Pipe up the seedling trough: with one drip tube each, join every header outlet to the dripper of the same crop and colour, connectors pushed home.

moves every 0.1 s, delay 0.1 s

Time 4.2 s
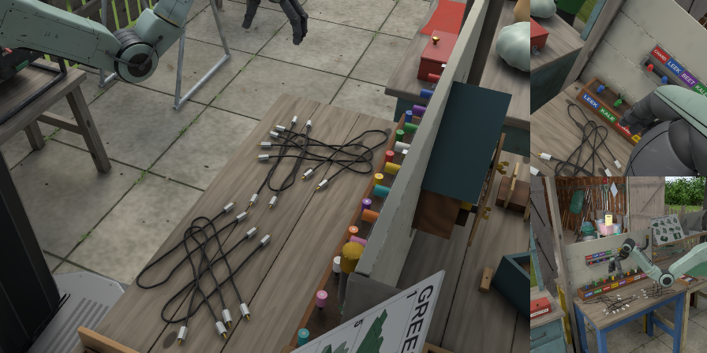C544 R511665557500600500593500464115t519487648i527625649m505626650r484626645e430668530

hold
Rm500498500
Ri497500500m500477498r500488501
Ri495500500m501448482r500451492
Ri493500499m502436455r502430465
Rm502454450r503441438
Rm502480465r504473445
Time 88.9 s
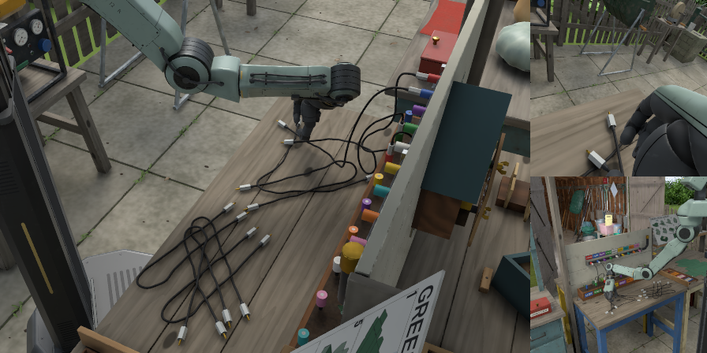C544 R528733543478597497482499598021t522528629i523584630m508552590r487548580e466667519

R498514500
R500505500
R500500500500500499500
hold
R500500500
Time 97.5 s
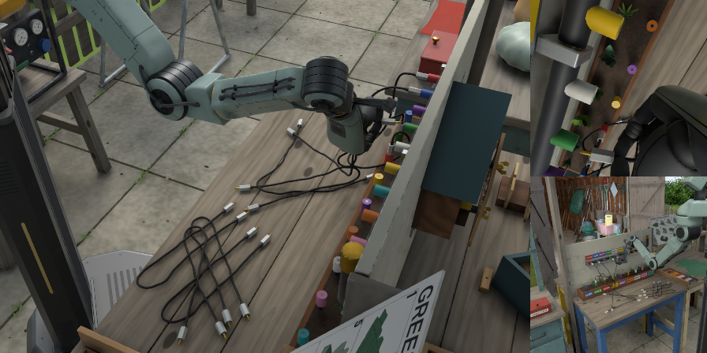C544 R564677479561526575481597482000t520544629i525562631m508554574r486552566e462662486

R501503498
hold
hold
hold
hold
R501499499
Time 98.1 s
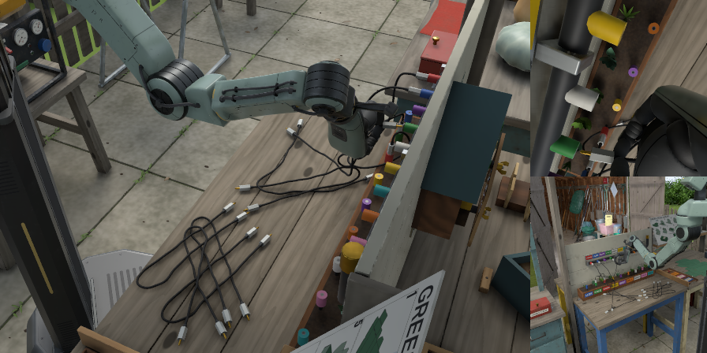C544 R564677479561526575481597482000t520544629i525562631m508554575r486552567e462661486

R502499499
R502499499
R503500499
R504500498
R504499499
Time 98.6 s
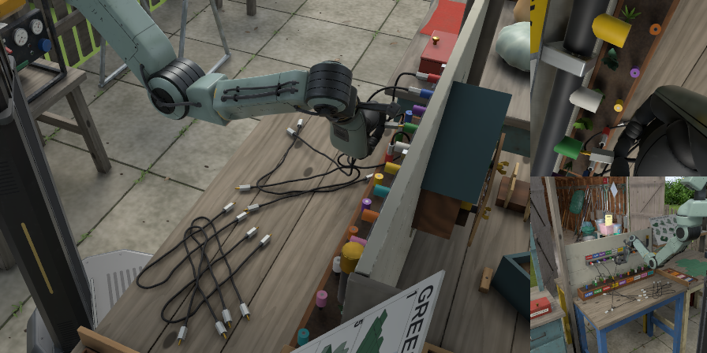C544 R566677478561526575481597482000t520544629i525562631m508554575r486551567e463660485

R505496500
R507494500t504518491i504483489m500500501
R508495499t505520488i505481486
R508497498t505523486i505478484
R508498497t506525484i506476482
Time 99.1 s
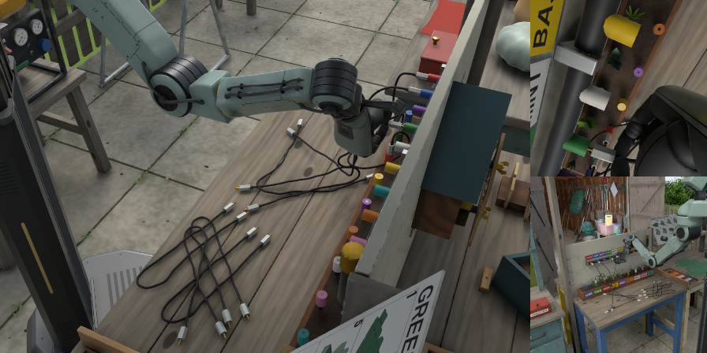C544 R567676478561526575480596482000t520544628i525563631m508554576r486552567e465658485

R509498496t506528482i506474479
R511497495t507528481i507473478
R512497495
R511497495
hold
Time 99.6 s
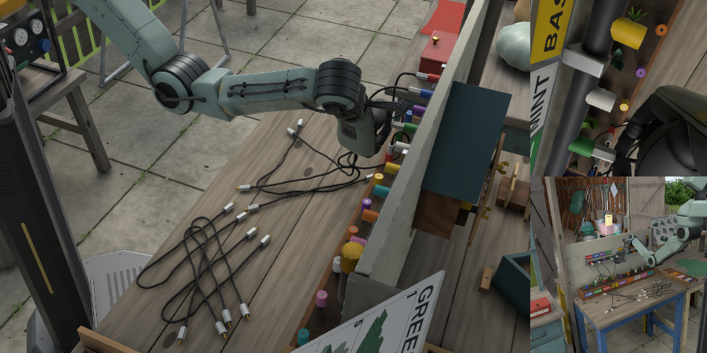C544 R569675478561526575480596483000t519546628i525563631m508554576r486551567e466657484

hold
R505498498t507524485i506476481m500500501r500500501
R501498500499500500500t505509495i502494493m500500502r501498505
R500499501t503486501i498517499m500500507r501497508
R498498500500499500500t503482500i497524499m500499508r500499507
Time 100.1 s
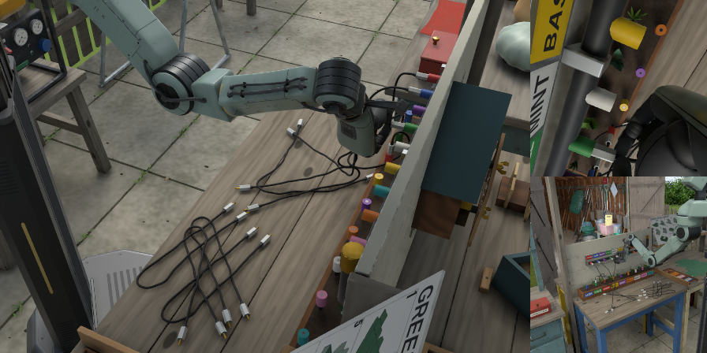C544 R569675478562527574480596482000t519546627i525565630m508554577r486550570e466658485

R491496491t503480500i496525500m499500507r500499507
R485492484498498498500t501487501i498512500m499500506r500499505
R481486488494495491500t500494501i500503500m500499505
R479483497489491485500t499499501m500499504
R478483508484487481500i500499501
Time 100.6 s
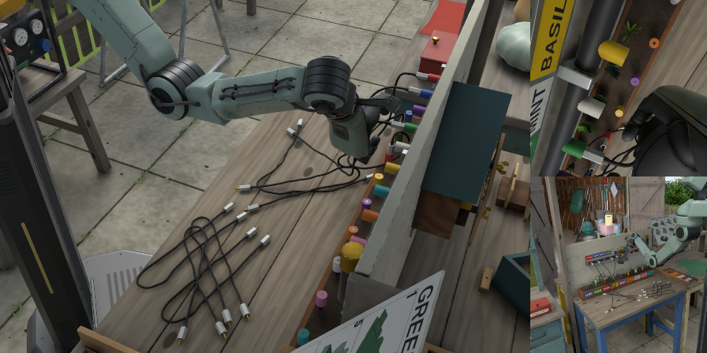C544 R562671473560526576490596475028t522524628i522589630m508553588r487548579e460662484

R477484517482485479500
R477488522481484480500
R477493523480483481500
R477498524480481482500
R477502526479480484500
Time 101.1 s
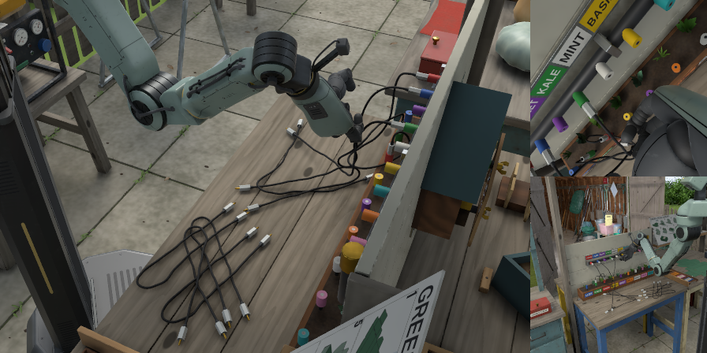C544 R548664483547535581535576446027t522525629i522588631m508553590r487548579e447675493

R479506526479480486500
R480509526479479487500
R481510526478479487500
R482511526478479488500
R483512526478478490500
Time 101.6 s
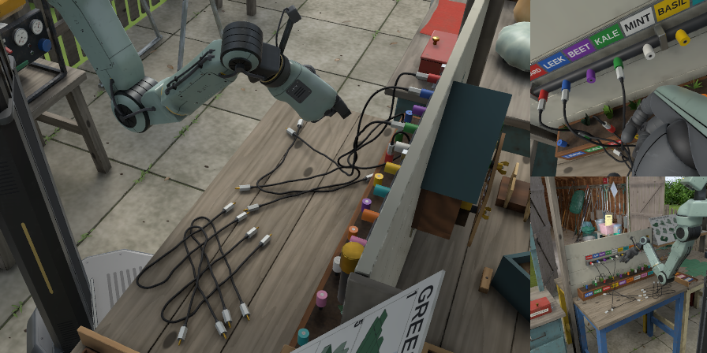C544 R536670497528560575574537443027t522525629i522588631m508553590r487548579e435683503

R484513525478478490500
R486514525479477490500
R488514525479476491500
R489515524479476491500
R490518525480476491500
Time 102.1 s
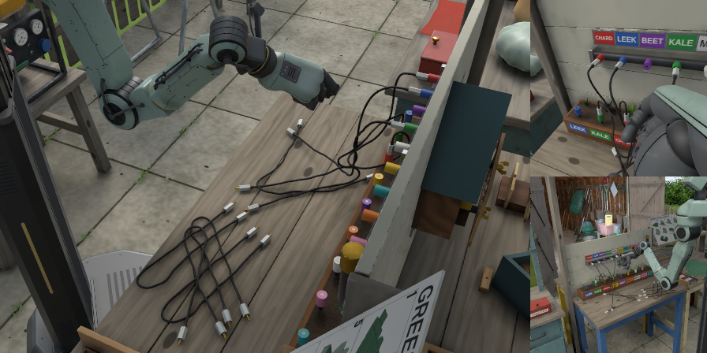C544 R527678510513584553596502474027t522525629i522588631m508553590r487548579e427687511

R491519525481476492500
R493520525481475492500
R494523525481474492500
R496525526482473493500
R497529526484473493500
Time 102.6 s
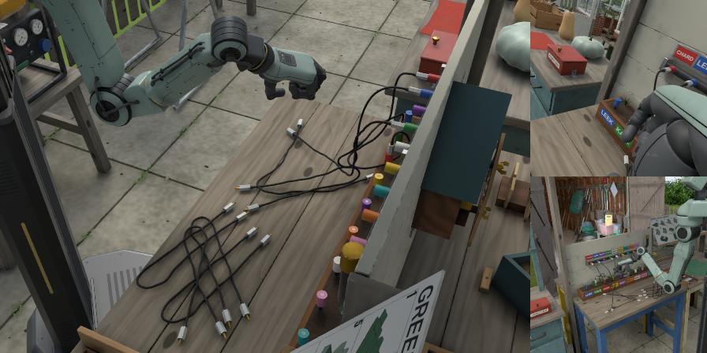C544 R523691523509597523596485525027t522525629i522588631m508553590r487548579e421688517

R499532526485472493500
R501536528486471494500
R503541530487471496500
R505547532489471498500
R506550532492473500500
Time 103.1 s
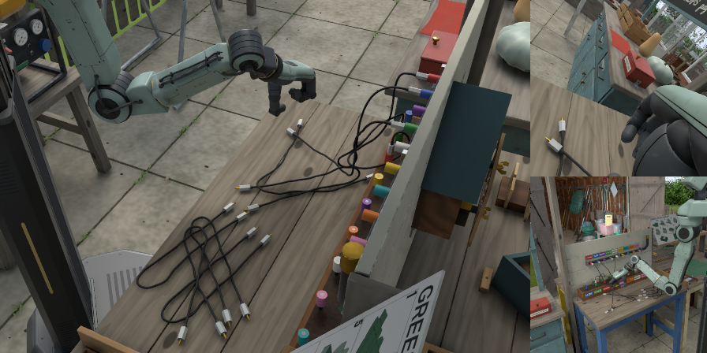C544 R524711538512599501566491574027t522525629i522588631m508553590r487548579e422688521

R505548528495478501500
R503542522497484501500
R501534512499490501500
R500525505
R500513501
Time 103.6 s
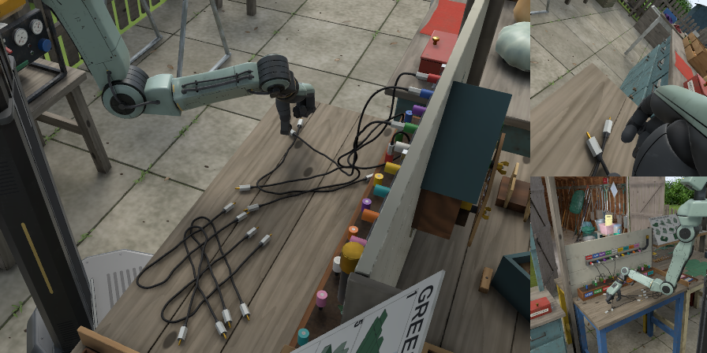C544 R525734550511599497539499592027t522525629i522588631m508553590r487548579e427687522

R500504500500500500500
hold
hold
R501503502502505503500
R503507503505509507500
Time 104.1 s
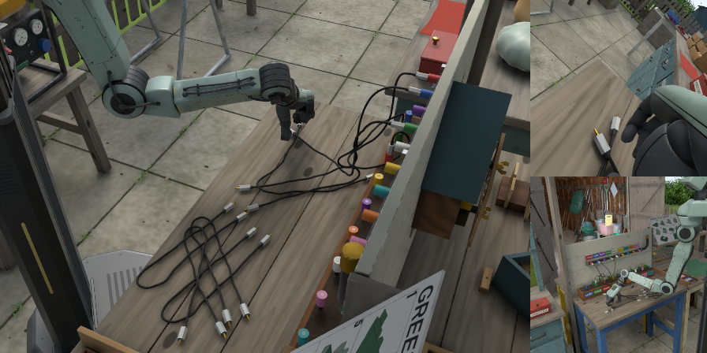C544 R525737550509600498541498591027t522525629i522588631m508553590r487548579e427687522

R504508504505510509500
R504507504505511509500
R503507503505511509500
R502508502505510508500
R502507502503506505500
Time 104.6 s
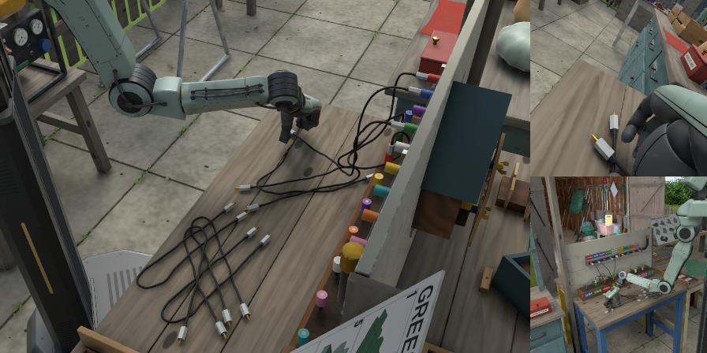C544 R526742553492599508559498581027t522525629i522588631m508553590r487548579e431686522

R501506502501502502500
hold
R500501501
hold
hold
R500504500t500502500i500498500
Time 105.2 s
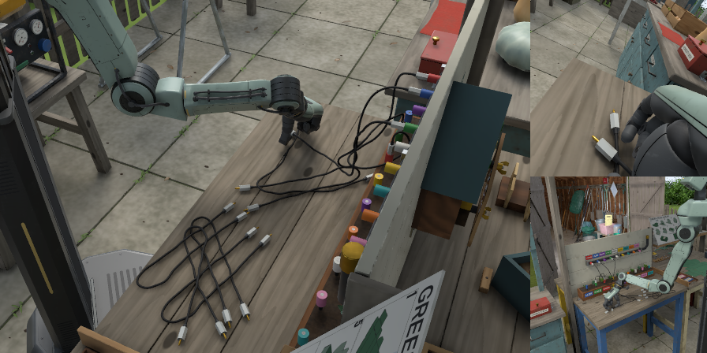C544 R527743553490599509560499580027t522525629i522588631m508553590r487548579e432686522

R500507500t500505500i500495500
R500505500i501495500
R500502500i501495500
Rt500502500i500495500
Rt500502500i500495500
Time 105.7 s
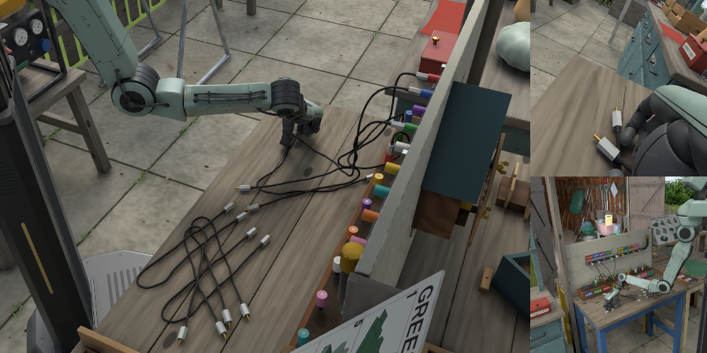C544 R527746553490599509560499580019t522530629i523582631m508553590r487548579e432686522

Rt500502500i500495500
Rt501503500i501495500
Rt500503500i500495500
Rt500503500i501495500
Rt500504500i501495500
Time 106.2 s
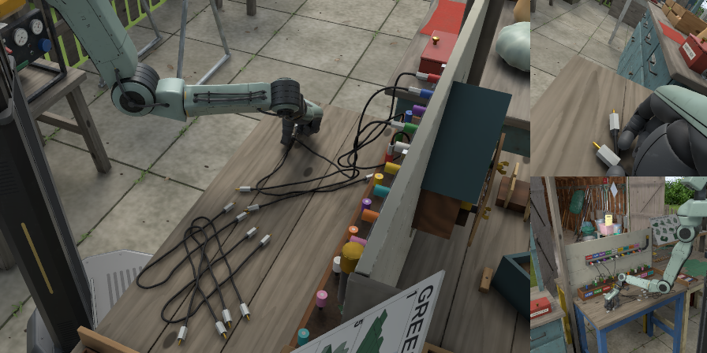C544 R527746553490599509560499580011t522534629i524575631m508553590r487548579e432686522

Ri501494500
Rt500504500i500494500
Ri500494500
Rt500503500i501494500
Rt500499500i500499499
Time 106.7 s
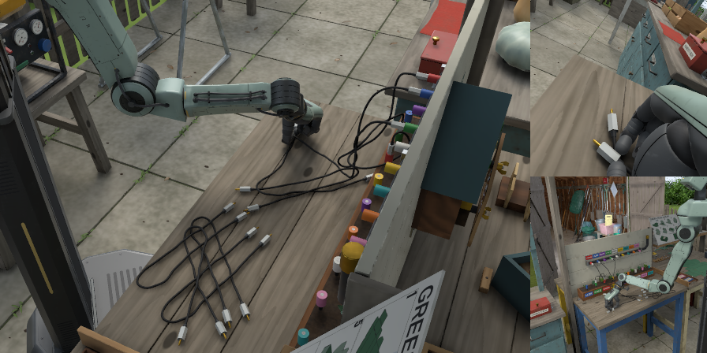C544 R527746553490599509560499580002t522538629i524567632m508552590r487548579e432686522

Rt501510496i502490494m500500498r500501499
Rt502520490i504481488m500500496r500500497
Rt504528484i506476482r500500496
Ri506476483m500500496
R500498500t505528483i506476483m500500496r500500497
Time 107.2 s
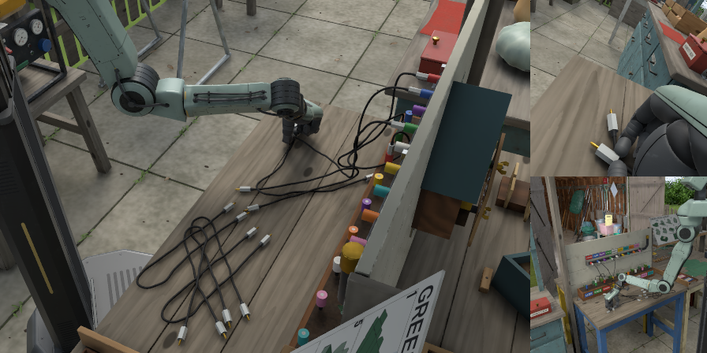C544 R527746553490599509560499580000t522540629i525563630m508553586r487548576e432686522

R500494500t504529482i505476483m500500496r500500497
R500490500t504530481m500500496r500500497
R500488500i506475481m500500496r500501497
R500491500t505531480m500500496r500501497
hold
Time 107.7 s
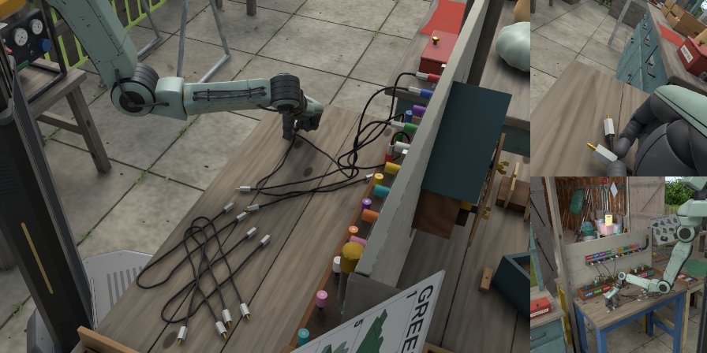C544 R527741553491599509560499580000t522540631i525562631m508553579r487549571e432686522

Rm500501497r500501497
hold
R500499500
R501493500r500502499
R502486500500500499500
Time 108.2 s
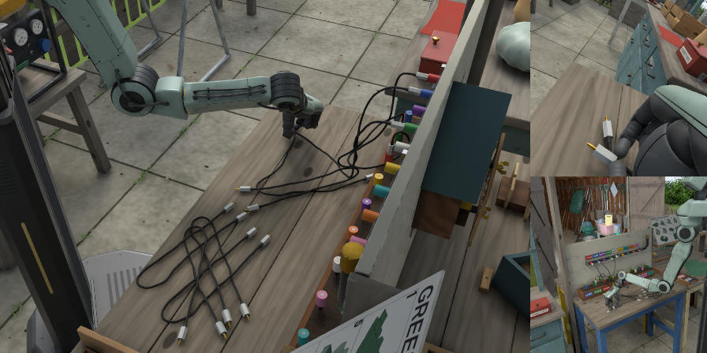C544 R527740553490599509560499580000t522540631i525562631m508554576r487550568e432686522

R505482500500500497500
R507482500499500496500
R514482499498499492500
R521482498497499488500
R525482498495499485500
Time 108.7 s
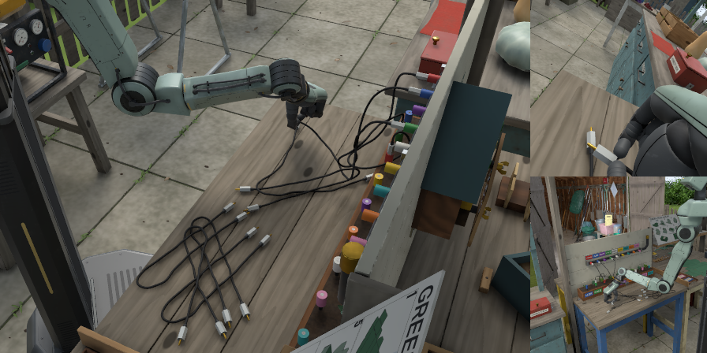C544 R533731553501600507559494580000t522540631i525562631m508554576r487552567e433685522

R527481498495499484500
R529480498494498482500t505533478i507473479
R530480498493498481500
R530481500493499481500t505533477i507473478
R531481500492499482500t505534477i507472477
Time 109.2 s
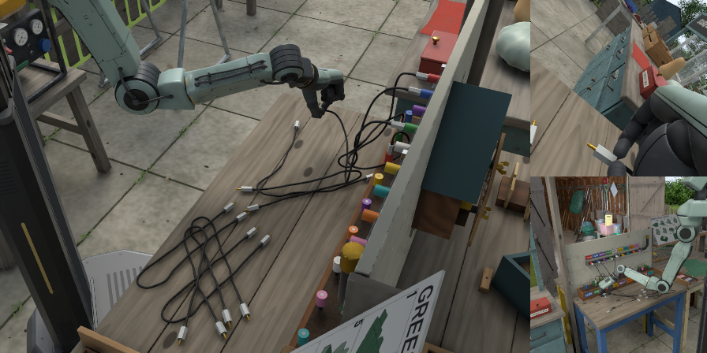C544 R550720551533594496554485583000t522540631i525562631m508554576r487552567e434685524

R530482500491498482500
R530483501491498482500
R530484502490498482500
R530484502488498483500
R530485502488498483500
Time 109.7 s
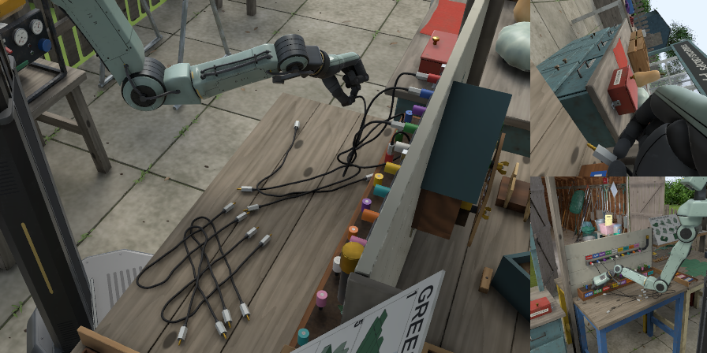C544 R568709551562576482545484588000t522540631i525563631m508554576r487552567e439683526

R529487501488498484500
R529489498487499484500
R529492495487500484500
R527494493487500486500
R526494491488500487500
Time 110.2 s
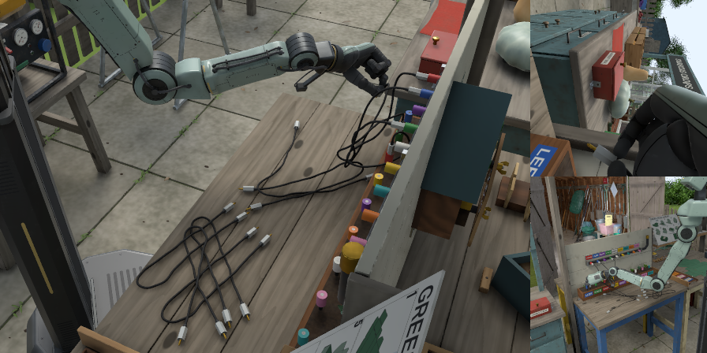C544 R586702549582548468540493591000t522540631i525563631m508554576r487552567e445680528

R524496489489501488500
R521498488490502490500
R516502490492501493500
R512506493495500496500
R508509495498500498500
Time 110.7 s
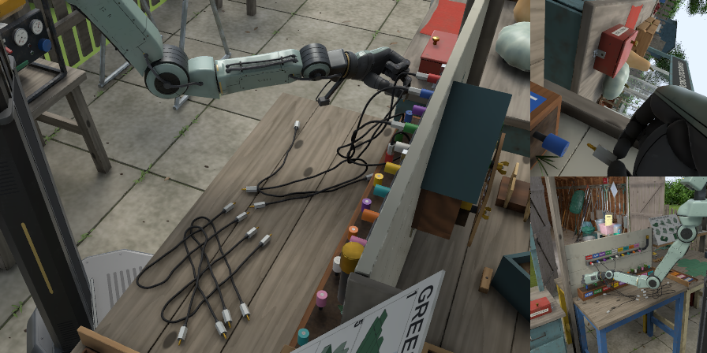C544 R598700544588526460541503591000t522540631i525563631m508554576r487552567e451677528

R506508496499501499500
R503506497
hold
hold
hold
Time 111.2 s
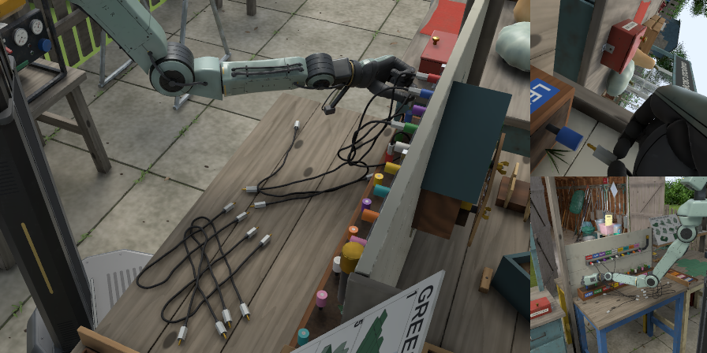C544 R600702542588524459542503591000t522540631i525563631m508554576r487552567e453676528

hold
R501502500496500500500
R501504500492500501500
R501503500494500501500
hold
hold
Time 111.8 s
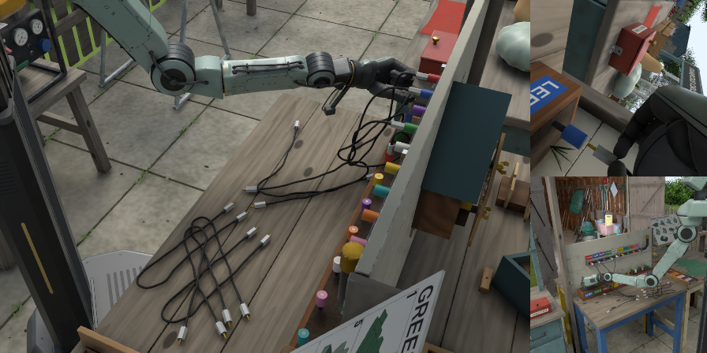C544 R600704542588522457542511590000t522540631i525563631m508554576r487552567e454676529

hold
R500500500
R500501500
R500502500
R500503500
R500504500
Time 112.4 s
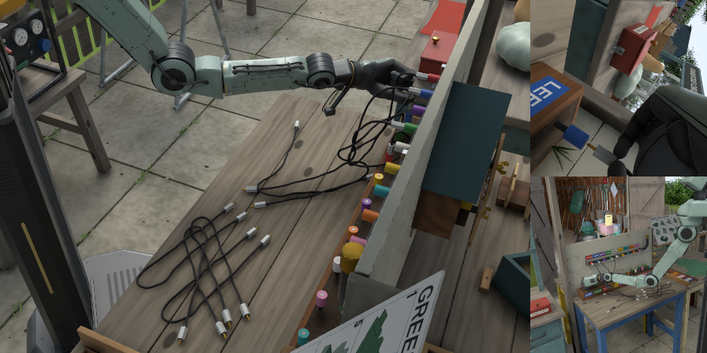C544 R600704542588522457542511590000t522540631i525563631m508554576r487552567e454676529

R500505500
R499505500
R498508499
R498511499
R497512499
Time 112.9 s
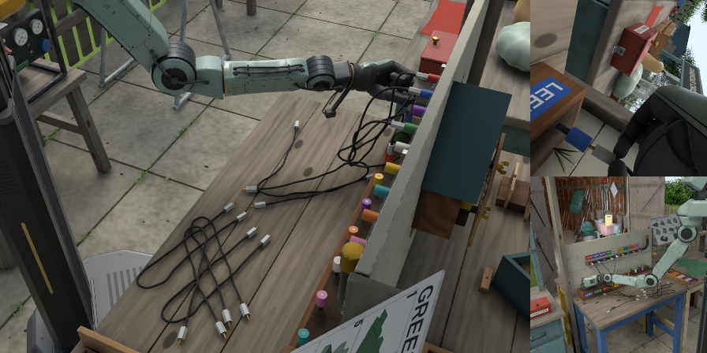C544 R601706542588521457542510590000t521542631i525563632m508554576r487552567e454675529

R497513499
R497515499
R496517499
R496519499
R496519499
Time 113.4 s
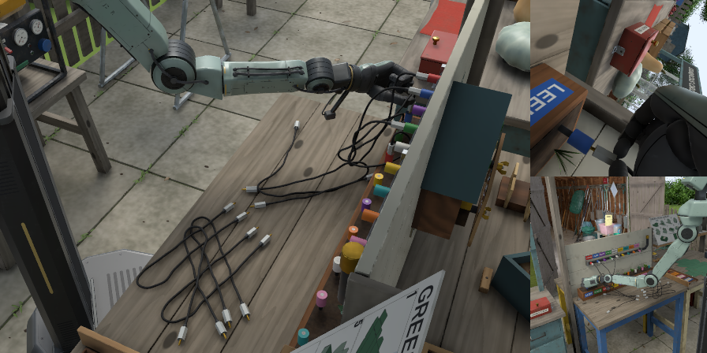C544 R600706542588520457542509590000t520542631i525563632m508554576r487552567e455675529

hold
hold
hold
hold
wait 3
R495515497
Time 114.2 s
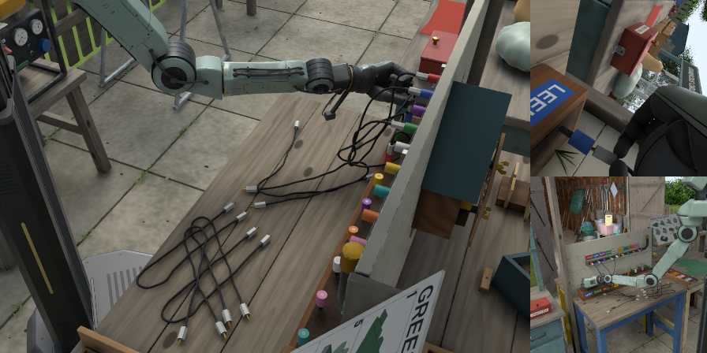C544 R600706542588520457542509590000t520542631i525563632m508554576r487552567e455675529

R494511496
R495511496
hold
R497513497
R496515498
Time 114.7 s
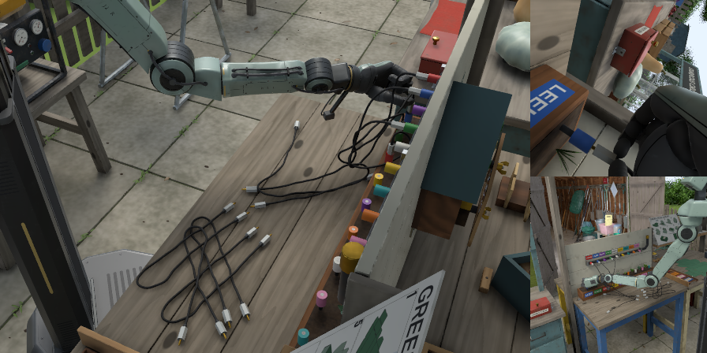C544 R600706542588520457542509590000t521542631i525563632m508554576r487552567e454676529

R496517498
R496518498
R496519497
hold
hold
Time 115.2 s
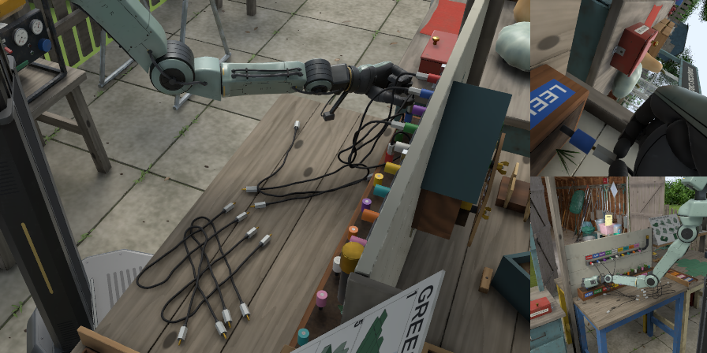C544 R600707542588520457542509590000t521542631i525564632m508554576r487552567e454676529

R497514498
hold
hold
R498507499499500501500t506532479i507472477
R499501500t505521486i504485487m500500502r500498504
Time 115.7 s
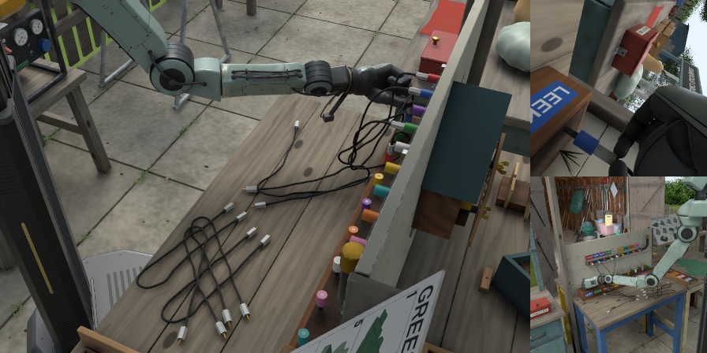C544 R599707541588520457542509590000t521542631i525564632m508554576r487552567e453676529

R500499500t502499495i500507496m500499509r500496508
R498498501500500500500t502488499i498520499m500499508r500498507
R487499508500499500500t501485501i498521500m500499510r500499507
R476501515t500486502i498515501r500500506
R466498520499498502500t499495499i499504500m500500505
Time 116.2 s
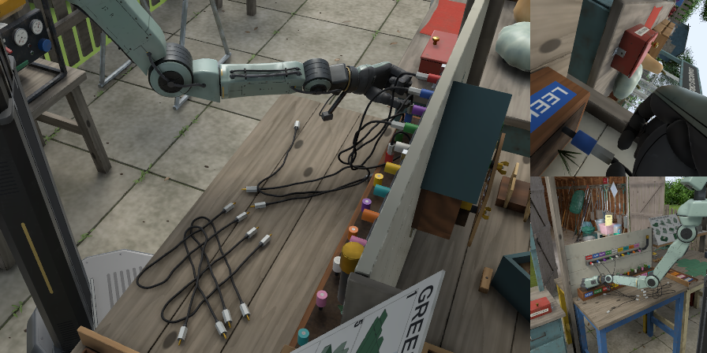C544 R596707543588521457541510590019t523530630i523583630m508552587r487549577e448679529

R459493523498495504500t500500498r500500502
R455487523497492506500
R454484522496490506500
R450488513495490507500
R444497501494491509500
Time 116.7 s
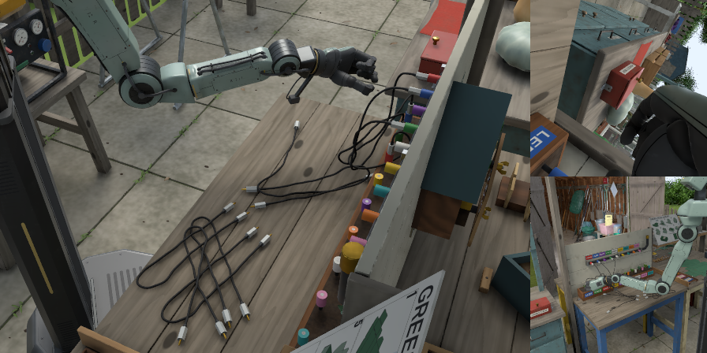C544 R572702556591527468528518594021t523528629i522584630m508552590r487548580e428687528

R447510483494494511500
R458523465495498513500
R466532454496501513500
R469534451496502512500
R470532455496502511500
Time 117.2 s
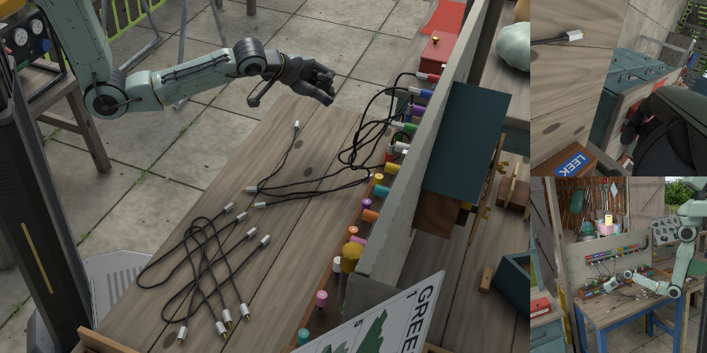C544 R547712541585544471516532594021t523528629i522584630m508552590r487548580e410690523

R472527461497501509500
R476521469498501507500
R483515478499501505500
R491509488500501503500
hold
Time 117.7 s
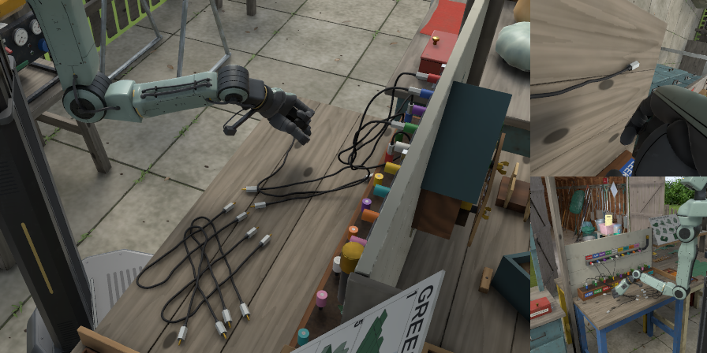C544 R534724524578553468513537592021t523528629i522584630m508552590r487548580e403691522

R500501499
hold
hold
R500498500e500497500
R500491500e500490500
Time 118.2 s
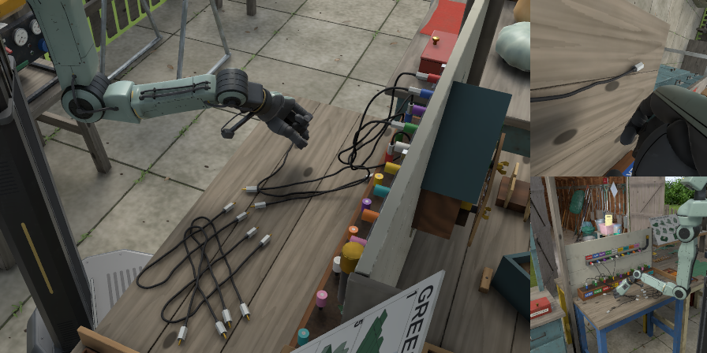C544 R533725523578554468513537592021t523528629i522584630m508552590r487548580e403690522

R500482500e501483500
R500477500e501480500
R500476500e501480500
R500479500e501480500
R500486500e500480500
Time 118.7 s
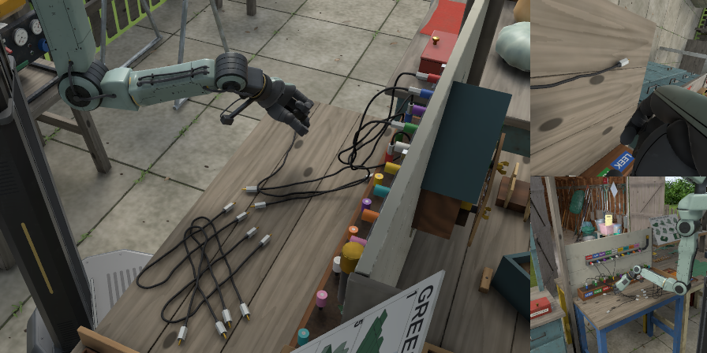C544 R533713523578554468513537592021t523528629i522584630m508552590r487548580e404680522

R500494500e499488500
hold
hold
hold
hold
R500506495501499506500
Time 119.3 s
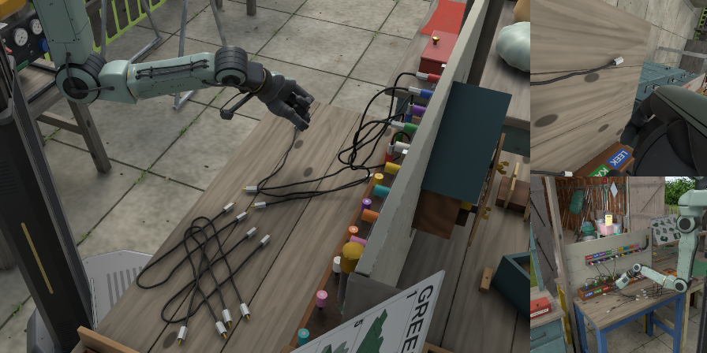C544 R533711523578554468513537592021t523528629i522584630m508552590r487548580e403677522

R500512489502499513500
R500516483504498519500
R498518478506497523500
R494519473508497527500
R490519471508497530500
